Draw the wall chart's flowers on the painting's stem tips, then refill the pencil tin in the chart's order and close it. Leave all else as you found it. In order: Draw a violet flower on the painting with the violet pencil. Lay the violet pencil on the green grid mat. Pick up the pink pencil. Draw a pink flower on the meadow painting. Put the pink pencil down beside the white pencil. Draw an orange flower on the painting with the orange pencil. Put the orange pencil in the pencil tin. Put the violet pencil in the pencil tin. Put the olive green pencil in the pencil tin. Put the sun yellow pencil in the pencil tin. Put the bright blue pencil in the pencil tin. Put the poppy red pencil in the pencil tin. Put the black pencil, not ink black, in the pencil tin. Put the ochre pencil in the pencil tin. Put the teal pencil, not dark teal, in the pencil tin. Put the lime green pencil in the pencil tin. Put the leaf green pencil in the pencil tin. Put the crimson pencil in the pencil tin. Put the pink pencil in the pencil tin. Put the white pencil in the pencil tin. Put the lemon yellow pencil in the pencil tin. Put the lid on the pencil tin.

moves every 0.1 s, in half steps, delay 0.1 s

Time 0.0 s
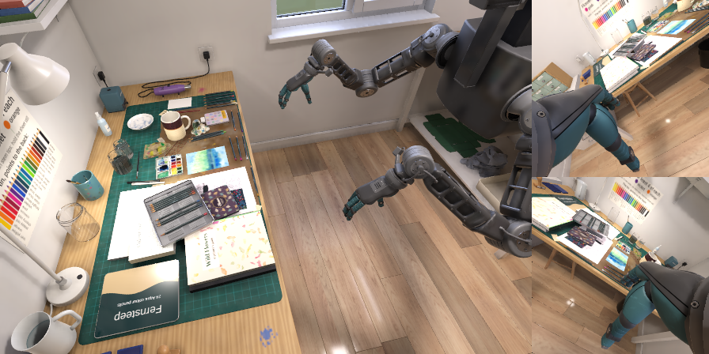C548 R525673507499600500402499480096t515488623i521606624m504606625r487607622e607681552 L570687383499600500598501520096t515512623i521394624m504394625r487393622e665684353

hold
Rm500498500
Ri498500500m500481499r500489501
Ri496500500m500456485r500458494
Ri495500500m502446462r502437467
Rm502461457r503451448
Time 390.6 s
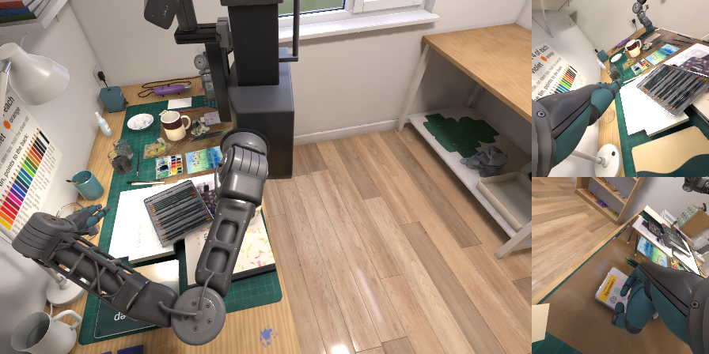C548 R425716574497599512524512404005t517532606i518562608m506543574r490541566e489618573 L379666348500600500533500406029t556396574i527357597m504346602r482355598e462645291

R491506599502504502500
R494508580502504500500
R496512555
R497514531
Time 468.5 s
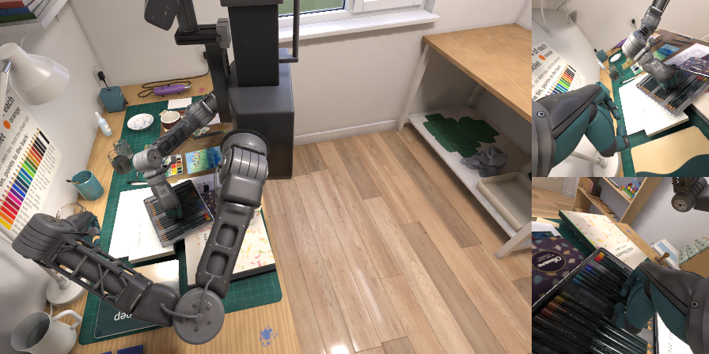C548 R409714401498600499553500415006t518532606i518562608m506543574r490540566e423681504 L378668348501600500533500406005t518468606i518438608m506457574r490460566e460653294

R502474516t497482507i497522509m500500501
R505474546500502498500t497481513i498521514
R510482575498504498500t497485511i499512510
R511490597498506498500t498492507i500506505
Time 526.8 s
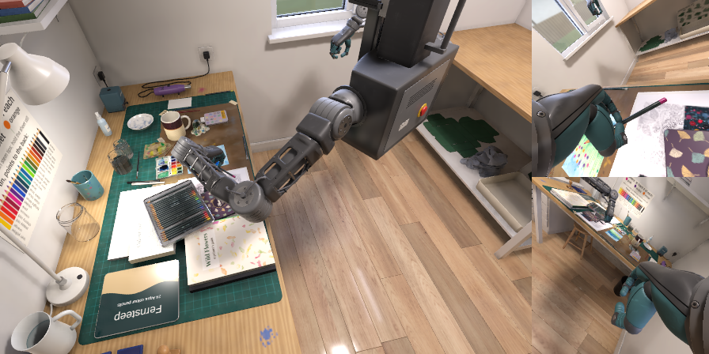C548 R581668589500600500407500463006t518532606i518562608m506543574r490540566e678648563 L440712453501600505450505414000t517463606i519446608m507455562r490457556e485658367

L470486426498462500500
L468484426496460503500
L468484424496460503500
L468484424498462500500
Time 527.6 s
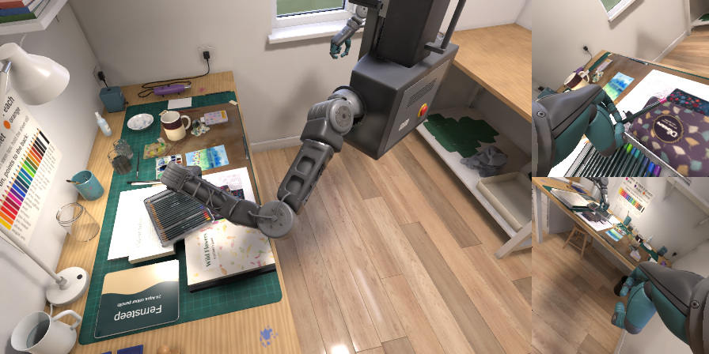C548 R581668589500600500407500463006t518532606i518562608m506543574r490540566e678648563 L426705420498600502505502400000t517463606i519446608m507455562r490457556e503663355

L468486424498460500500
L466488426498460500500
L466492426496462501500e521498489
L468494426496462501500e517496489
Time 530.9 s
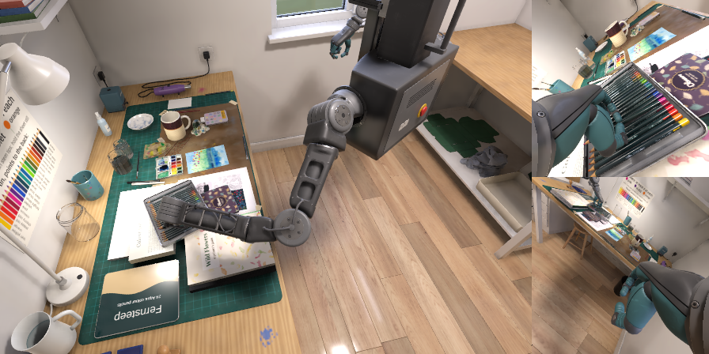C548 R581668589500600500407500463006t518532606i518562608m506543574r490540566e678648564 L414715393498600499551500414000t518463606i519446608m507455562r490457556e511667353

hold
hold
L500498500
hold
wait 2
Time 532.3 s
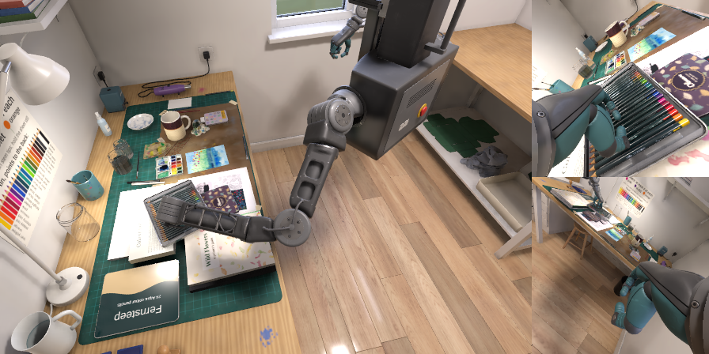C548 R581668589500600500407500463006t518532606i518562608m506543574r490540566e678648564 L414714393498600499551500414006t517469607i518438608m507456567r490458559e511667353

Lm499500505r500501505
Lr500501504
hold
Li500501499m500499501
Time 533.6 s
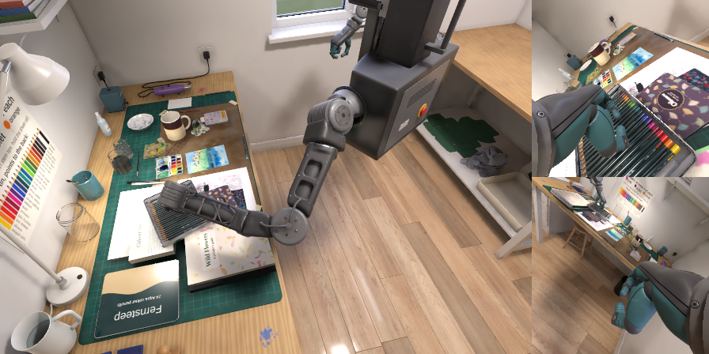C548 R581668589500600500407500463006t518532606i518562608m506543574r490540566e678648564 L423709411498600499521500402005t517468606i518438608m506457574r490460566e508666353

L538500573502540500500e475488506
L538500573500538500500
L538502573500538498500
L536500573502538498500
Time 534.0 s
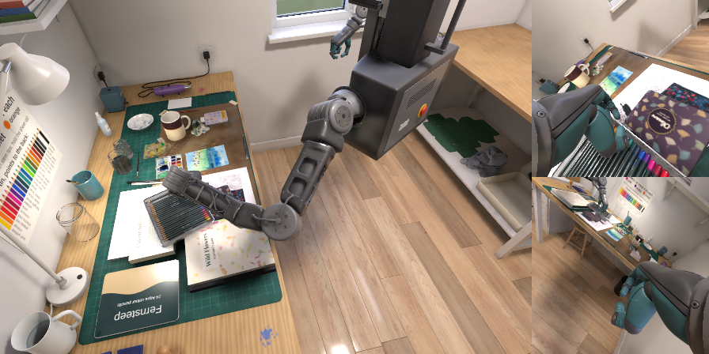C548 R581668589500600500407500463006t518532606i518562608m506543574r490540566e678648564 L430709424499600500496499400005t517468606i518438608m506457574r490460566e502663355

L535500571502538500500
L537502571502538500500
L538502573500538500500e453474522
L536502573500538498500
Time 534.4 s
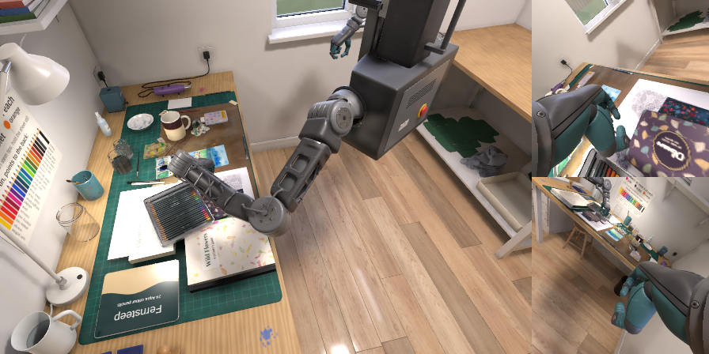C548 R581668589500600500407500463006t518532606i518562608m506543574r490540566e678648564 L438709440499600500469500405005t517468606i518438608m506457574r490460566e494660359

L535500571500538498500
L535502571502538500500
L538502573502538500500
L537502571500538498500
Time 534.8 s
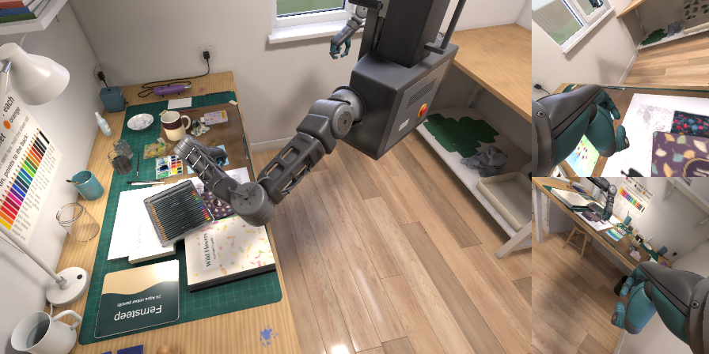C548 R581668589500600500407500463006t518532606i518562608m506543574r490540566e678648564 L446709455499600500443500418005t517468606i518438608m506457574r490460566e483655367

L535502571500538498500
L538502573502538500500
L540502577502540500500
L538502575500540500500
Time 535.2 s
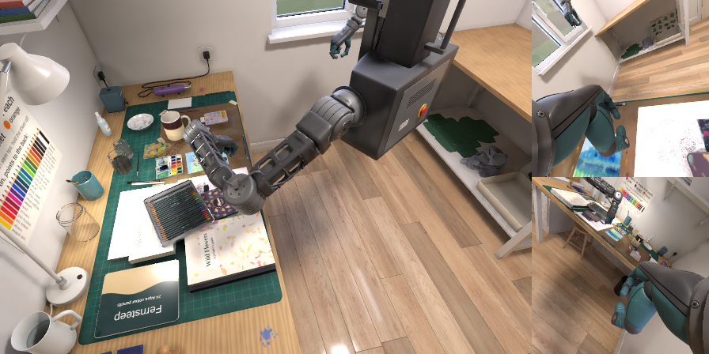C548 R581668589500600500407500463006t518532606i518562608m506543574r490540566e678648564 L454710470500600501422500437005t517468606i518438608m506457574r490460566e477663382

L536502575500538498500
L536504575500538498500
L538506575500540500500
L538510573500538500500
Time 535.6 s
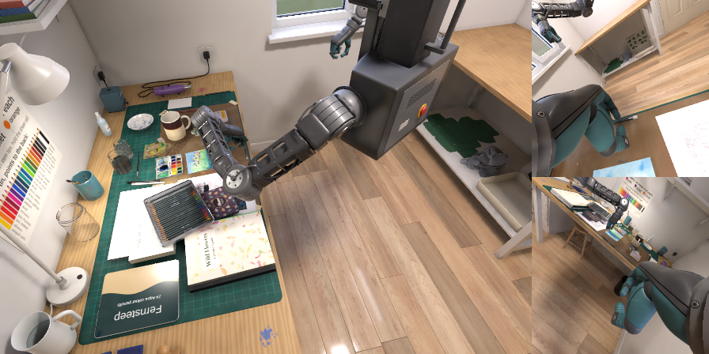C548 R581668589500600500407500463006t518532606i518562608m506543574r490540566e678648564 L461711486501600500408501462005t517468606i518438608m506457574r490460566e475671401

L534518565500534500500
L529528554500530500500
L520532537500520500500
L509532517
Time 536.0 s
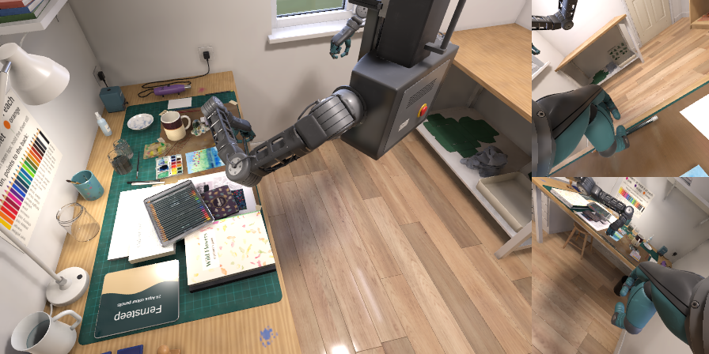C548 R581667589500600501407500463006t518532606i518562608m506543574r490540566e678648564 L468716498501600500402501482005t517468606i518438608m506457574r490460566e475674416

L500524502500502500500
L500514498
hold
hold
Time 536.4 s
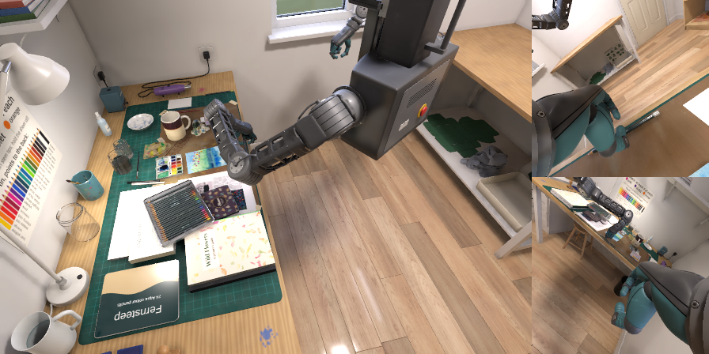C548 R581668589500600500407500463006t518532606i518562608m506543574r490540566e678648564 L468719499501600500401501483005t517468606i518438608m506457574r490460566e476675417

hold
L497492507500500502500
L496486515
L495494519
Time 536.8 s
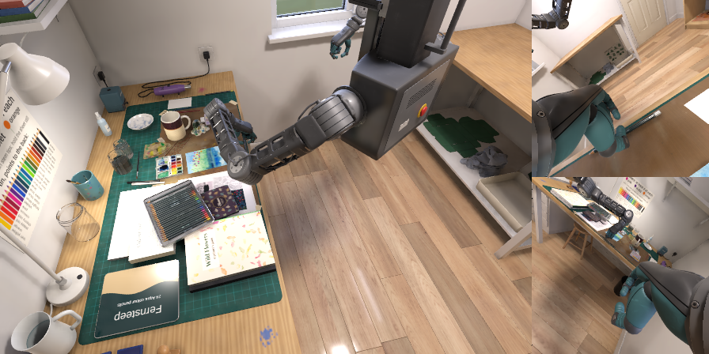C548 R581668589500600500407500463006t518532606i518562608m506543574r490540566e678648564 L467718500500600500401500483005t517468606i518438608m506457574r490460566e476675418

L497508517
L500510510500500502500
hold
hold
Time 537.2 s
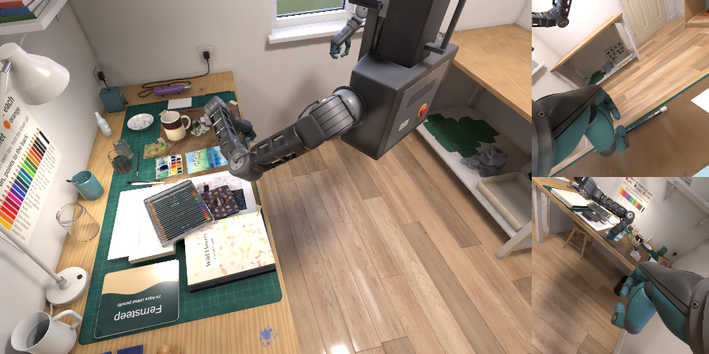C548 R581668589500600500407500463006t518532606i518562608m506543574r490540566e678648564 L467719502499600500401499483005t517468606i518438608m506457574r490460566e476675421

hold
L498502500
L498506502
L498510502500502498500
L498512502
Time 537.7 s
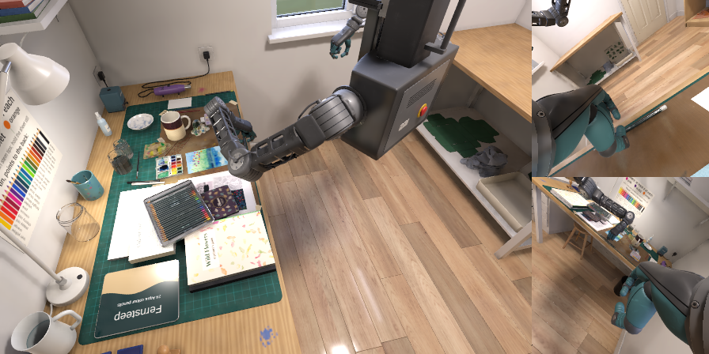C548 R581668589500600500407500463006t518532606i518562608m506543574r490540566e678648564 L467720503500600500401500484005t517468606i518438608m506457574r490460566e476675422

L498512502
L500510502
L500510500
L500512500
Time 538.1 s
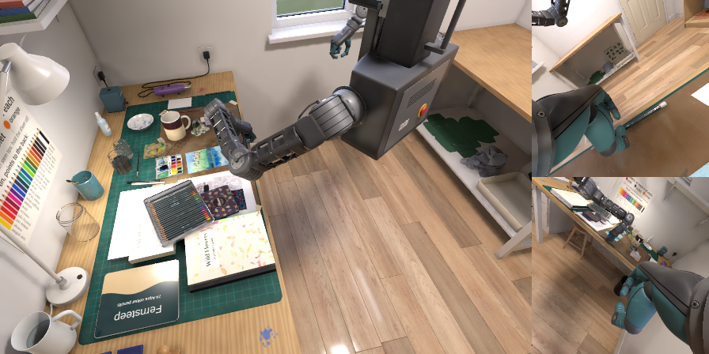C548 R581668589500600500407500463006t518532606i518562608m506543574r490540566e678648564 L467722503500600500401500484005t517468606i518438608m506457574r490460566e477676422

L500512500
L500510502
L500510500
L500512500
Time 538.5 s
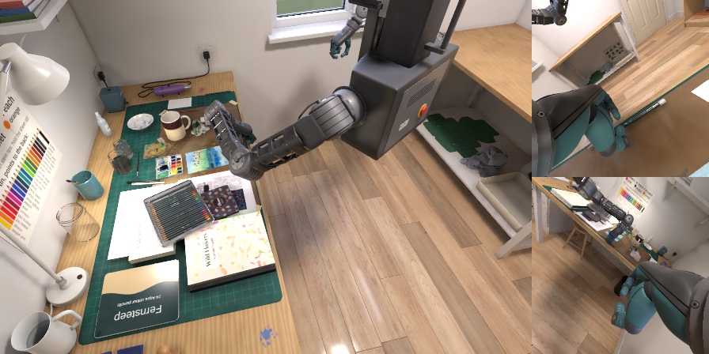C548 R581668589500600500407500463006t518532606i518562608m506543574r490540566e678648564 L466725503500600500401500484005t517468606i518438608m506457574r490460566e477676423

L500512500
L500510500
L500510500
L500512500
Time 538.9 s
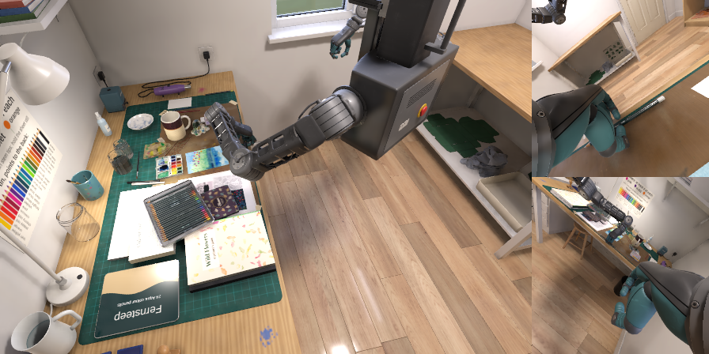C548 R581668589500600500407500463006t518532606i518562608m506543574r490540566e678648564 L466727503500600500401500484005t517468606i518438608m506457574r490460566e477677423

L500512500
L502498500t500500501
hold
Lt500500502
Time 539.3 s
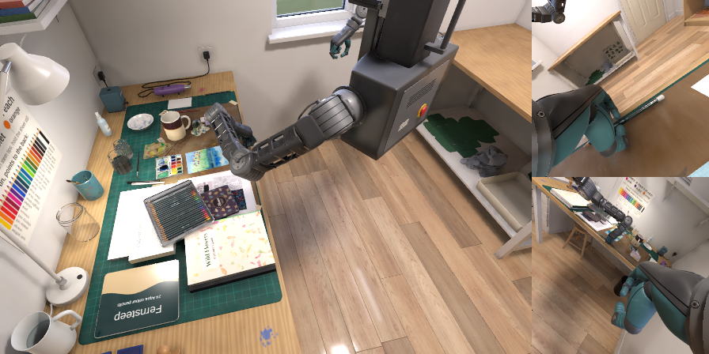C548 R581668589500600500407500463006t518532606i518562608m506543574r490540566e678648564 L467727503500600500401500484005t518468606i518438608m506457574r490460566e478677423

Lt500500501
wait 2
L500502500t500496500i501505500
L500504500
Li500501500
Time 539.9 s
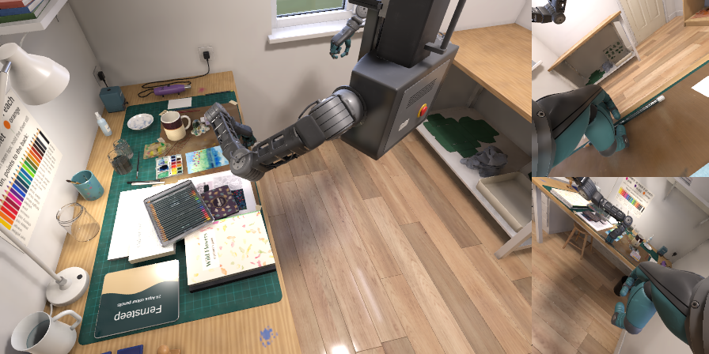C548 R581668589500600500407500463006t518532606i518562608m506543574r490540566e678648564 L467727503500600500401500484002t518466606i518439608m506457574r490460566e478677423

Li500499500
Lt500499500
Lt500503501i500501500
Lt500502500i500503499m500500499
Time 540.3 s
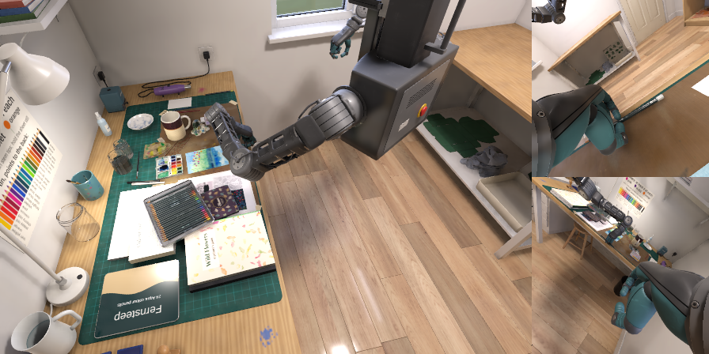C548 R581668589500600500407500463006t518532606i518562608m506543574r490540566e678648564 L467727503500600500401500484000t518463605i518439608m506456574r490460566e478677423

Lt500500499i500506498m500500497r500500497
Lt501498499i501506497m500500498
Lt501499500i501504498r500500499
Lt500503501i500500499m500500501r500500502
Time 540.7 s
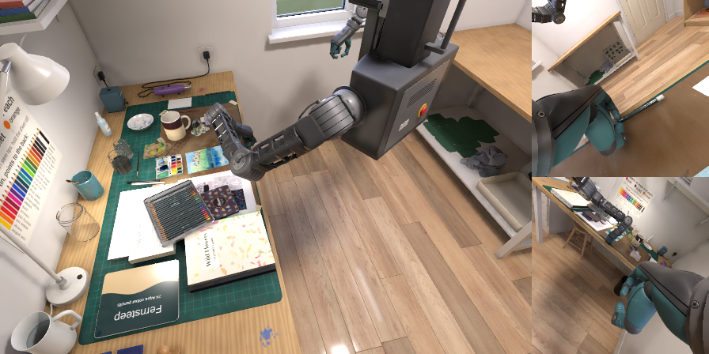C548 R581668589500600500407500463006t518532606i518562608m506543574r490540566e678648564 L467727503500600500401500484000t518462604i518441608m506457572r490460563e478677423

Lt499505502i499497500m500500502r500500503
Lt499506502
Lt500506502
Lt500505502
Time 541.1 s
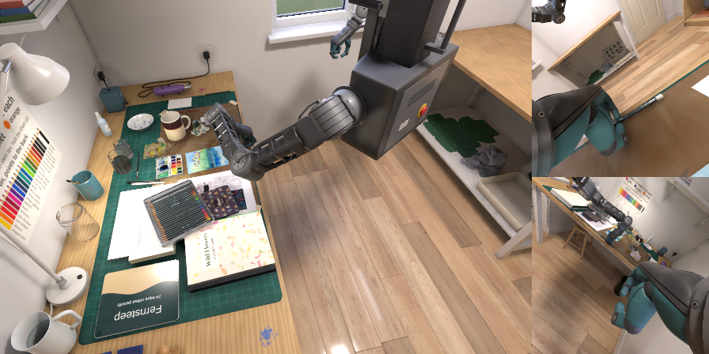C548 R581668589500600500407500463006t518532606i518562608m506543574r490540566e678648564 L467727503500600500401500484004t518466605i518438608m506457574r490460566e478677423

Lt500504502
hold
L500492500
L500482500
L500466500t500501501
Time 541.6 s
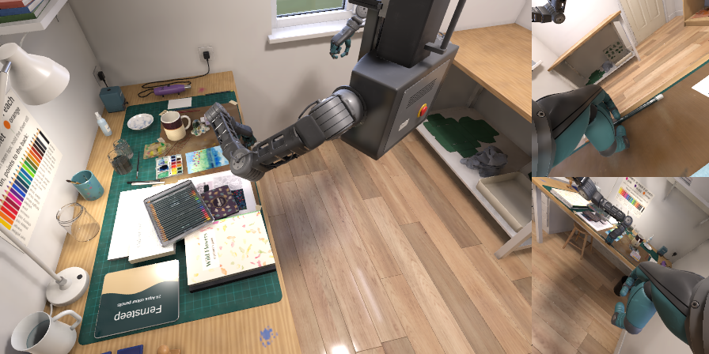C548 R581668589500600500407500463006t518532606i518562608m506543574r490540566e678648564 L467726503500600500401500484007t517470607i518438608m506457574r490460566e477676423

L500456500t500499500
L500468500t500498499
hold
hold
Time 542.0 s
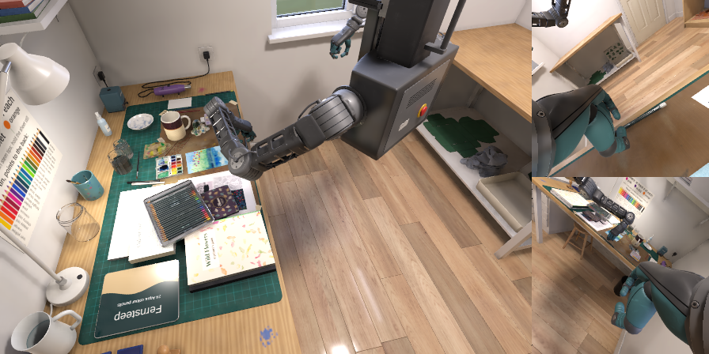C548 R581668589500600500407500463006t518532606i518562608m506543574r490540566e678648564 L466719503500600500401500484006t518469607i518438608m506457574r490460566e476675422

hold
L500492502
L502484502
L506492501
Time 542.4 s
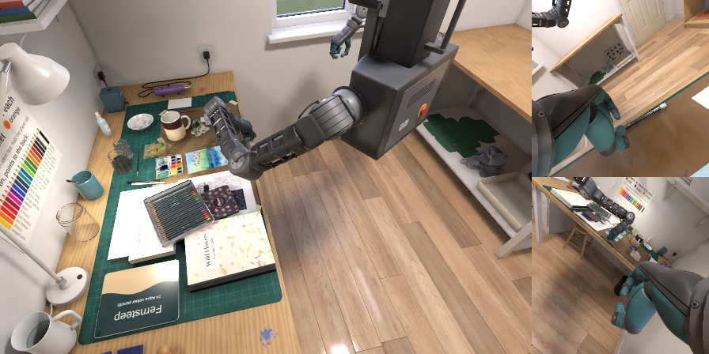C548 R581668589500600500407500463006t518532606i518562608m506543574r490540566e678648564 L467718503500600500401500484006t518468606i518438608m506457574r490460566e476675422

L506506501500498500500
L504510499
L502506500
hold
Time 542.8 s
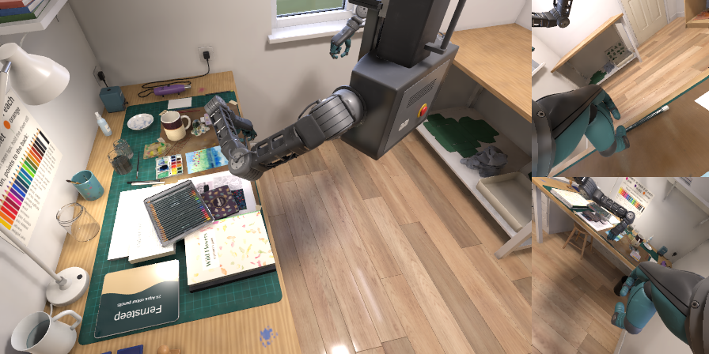C548 R581668589500600500407500463006t518532606i518562608m506543574r490540566e678648564 L468719503500600500401500483006t518468606i518438608m506457574r490460566e476675422

hold
hold
L500504500
L500508500500502500500
L502510500
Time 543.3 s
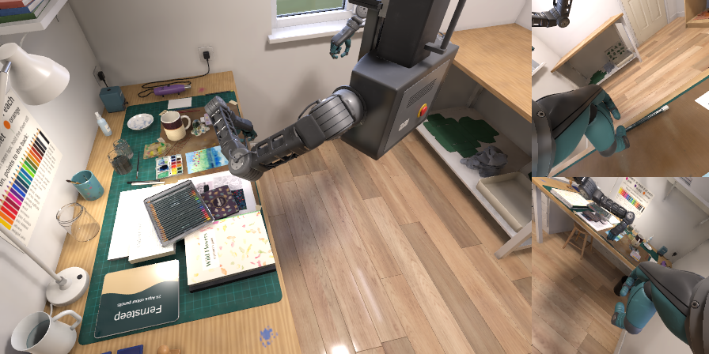C548 R581668589500600500407500463006t518532606i518562608m506543574r490540566e678648564 L468719503500600500401500483006t518468606i518438608m506457574r490460566e477676422

L502510502500504500500
L502512502
L500510500
L500512500
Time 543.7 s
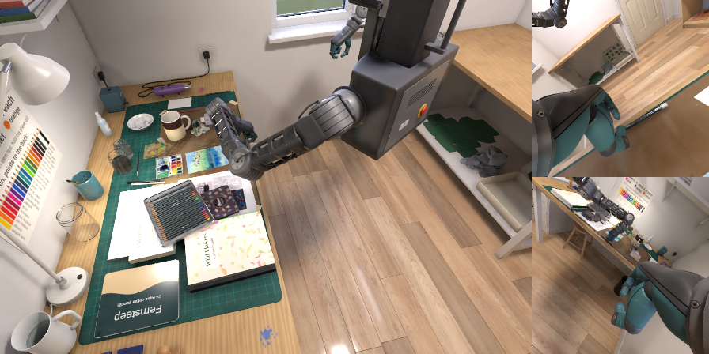C548 R581668589500600500407500463006t518532606i518562608m506543574r490540566e678648564 L468722504500600500401500485006t518468606i518438608m506457574r490460566e477676423

L500512500500502500500
L500510500
L500510500
L500512500
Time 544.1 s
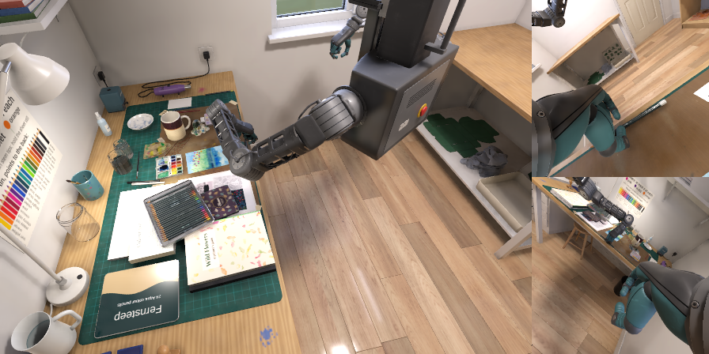C548 R581668589500600500407500463006t518532606i518562608m506543574r490540566e678648564 L468724504500600500401500486006t518468606i518438608m506457574r490460566e477677423

L500512500
L500510500
L500510498
L500512498
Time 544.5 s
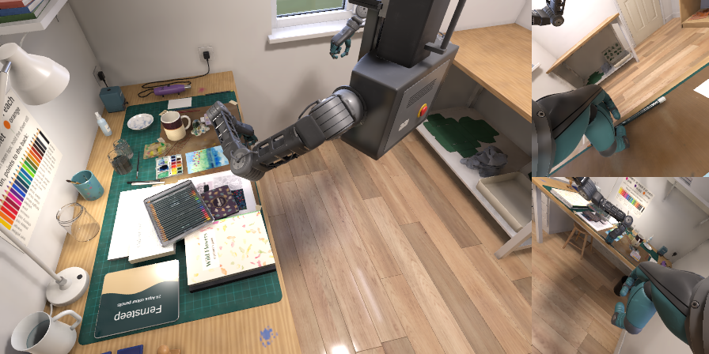C548 R581668589500600500407500463006t518532606i518562608m506543574r490540566e678648564 L468727504500600500401500486006t518468606i518438608m506457574r490460566e478677423

L500512500
L502498500
L502498500
Lt500501501
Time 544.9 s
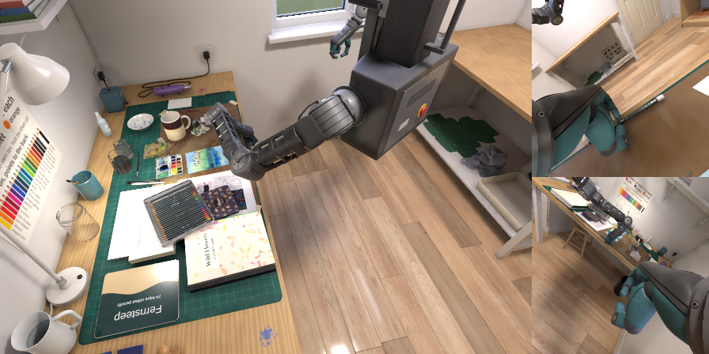C548 R581668589500600500407500463006t518532606i518562608m506543574r490540566e678648564 L468727503500600500401500486005t518468606i518438608m506457574r490460566e478677423

hold
hold
hold
Lt500496500i501505500
L500502500
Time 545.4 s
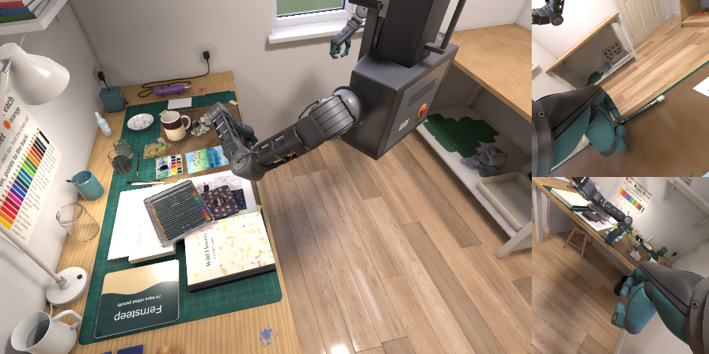C548 R581668589500600500407500463006t518532606i518562608m506543574r490540566e678648564 L468727503500600500401500486005t518468606i518438608m506457574r490460566e478677423

Li501505500
Lt500498500i500505500
L502502500i500505500
Lt500502500i500501499
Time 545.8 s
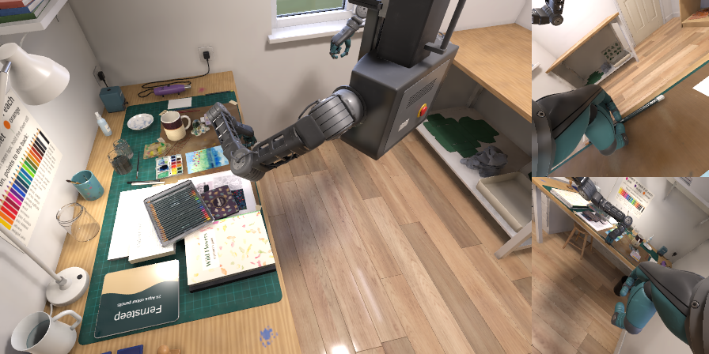C548 R581668589500600500407500463006t518532606i518562608m506543574r490540566e678648564 L468727504500600500401500486000t518464606i519444609m506457574r490460566e478677423

Lt500500499i500502498m500500499r500500499
Lt500497498i501504497m500500497r500500497
Lt501496498
Lt501495498i501506497m500500497r500500497
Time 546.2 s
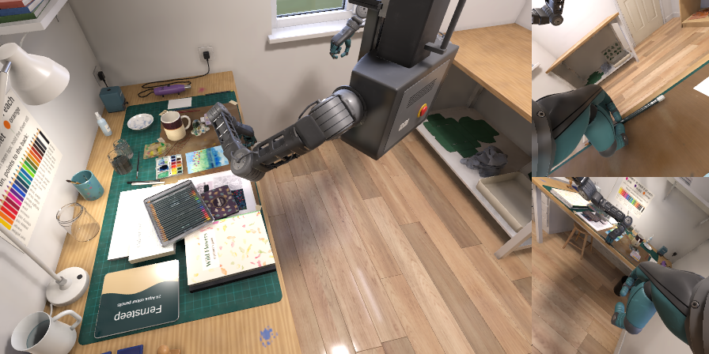C548 R581668589500600500407500463006t518532606i518562608m506543574r490540566e678648564 L468727504500600500401500486000t518464605i519445607m506456572r490460564e478677423

L498492498500498500500m500500497r500500497
L495478495500496500500t500495499m500500497r500500497
L483468484500488500500i501505498m500500497r500500497
L471468468500478500500m500500497r500499497
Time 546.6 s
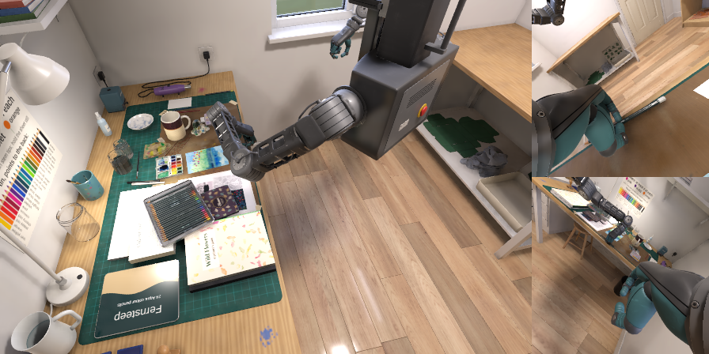C548 R581668589500600500407500463006t518532606i518562608m506543574r490540566e678648564 L467724503500600500401500484000t518463605i519446607m506456568r490460560e477676421

L461472456500468500500t501495498i501506497m500500497
L453476447502464500500
L451478445502462500500t501494498m500499498r500499498
L449482445500460500500
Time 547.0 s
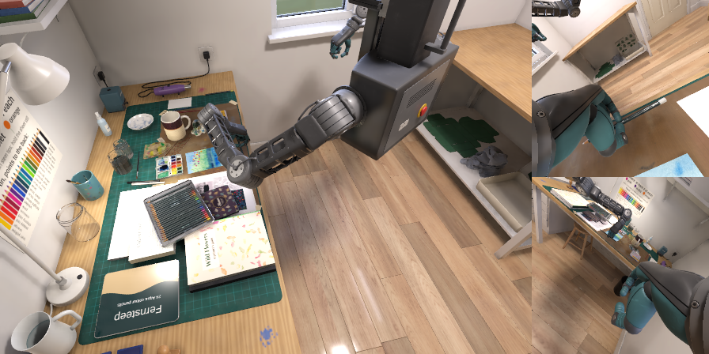C548 R581668589500600500407500463006t518532606i518562608m506543574r490540566e678648564 L459719493500600501408500462000t518463605i519446608m506456565r490459558e476674407

L449484445500460500500
L449484445500460500500
L451484445500462500500
L451486445500462500500
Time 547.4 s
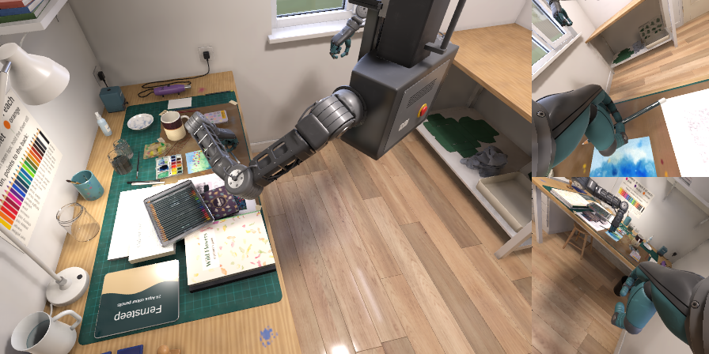C548 R581668589500600500407500463006t518532606i518562608m506543574r490540566e678648564 L448715482500600501423500437000t518463606i519446608m506455564r490458556e476670394

L451486445500460500500
L449486445500460502500
L449484445500462502500
L449484445500462500500
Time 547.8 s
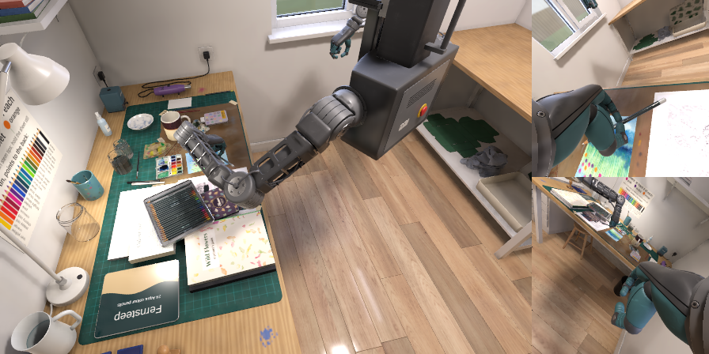C548 R581668589500600500407500463006t518532606i518562608m506543574r490540566e678648564 L437712470499600501444500417000t518463606i519446608m506455564r490458556e478664382

L451486445500460500500
L451486443500460502500
L451486443500462502500
L449486445500462500500
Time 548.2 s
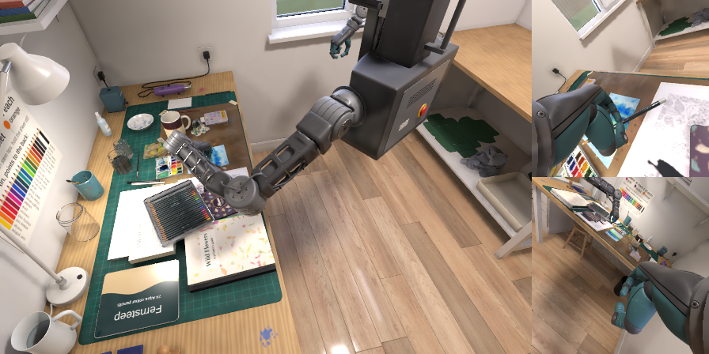C548 R581668589500600500407500463006t518532606i518562608m506543574r490540566e678648564 L427709458499600501470500405000t518463606i519446608m506455564r490458556e480658373

L449484447500460500500
L451484445498460502500
L451486445498462502500
L451486445500462500500
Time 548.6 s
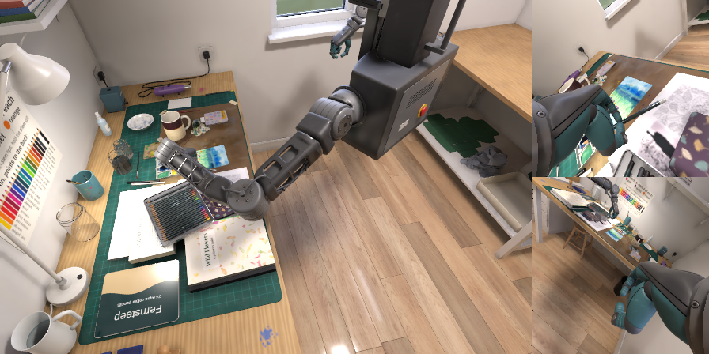C548 R581668589500600500407500463006t518532606i518562608m506543574r490540566e678648564 L416705446498600500498500400000t518463606i519446608m506455564r490458556e483655367

L449488445500460500500
L449490445498460500500
L451490445498462502500e508492487
L451492445500462502500
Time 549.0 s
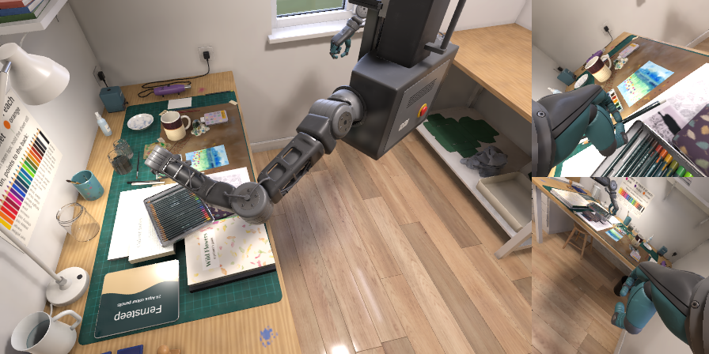C548 R581668589500600500407500463006t518532606i518562608m506543574r490540566e678648564 L404703433499600500530500405000t518463606i519446608m506455564r490458556e486654364

L454502449500464502500
L461516457498470500500
L473524472498480500500
L488528488
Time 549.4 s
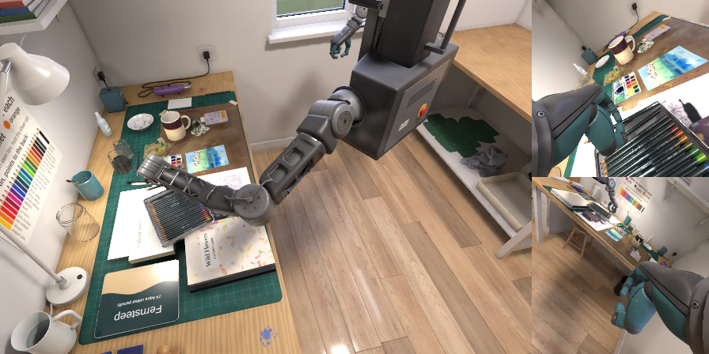C548 R581668589500600500407500463006t518532606i518562608m506543574r490540566e678648564 L396704425499600499549500413000t518463606i519446608m506455564r490458556e486655363

L498524498
L502514502
hold
L500500500
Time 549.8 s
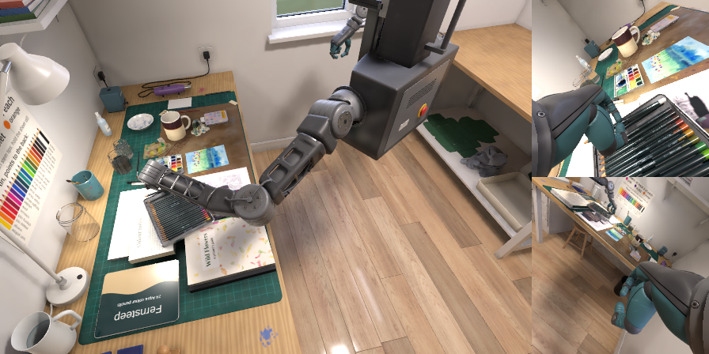C548 R581668589500600500407500463006t518532606i518562608m506543574r490540566e678648564 L396708424498600499550500414000t518463606i519446608m506455564r490458556e487656364

L500498500500498500500
hold
hold
hold
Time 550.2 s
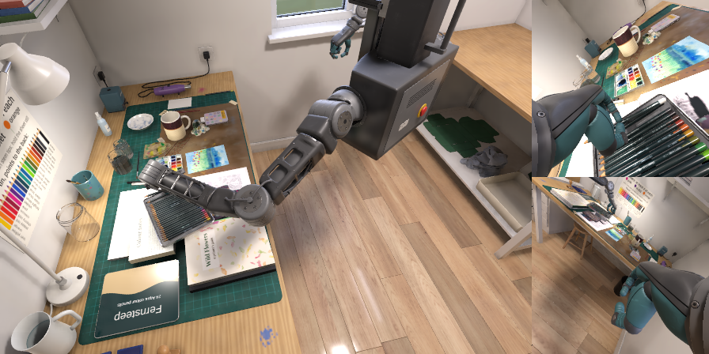C548 R581668589500600500407500463006t518532606i518562608m506543574r490540566e678648564 L396708424498600499551500414000t518463606i519446608m506455564r490458556e487656364

L500502500
L500508500500502500500
L500512500
L500512502
L500510502
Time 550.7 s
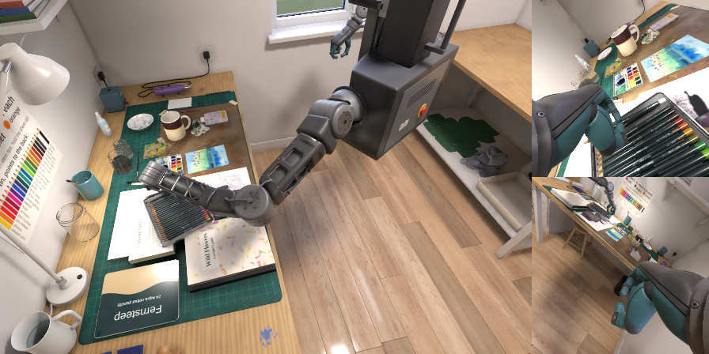C548 R581668589500600500407500463006t518532606i518562608m506543574r490540566e678648564 L396710424498600499551500414000t518463606i519446608m506455564r490458556e487656364

L500510500
L500510498
L500510500
L500508500
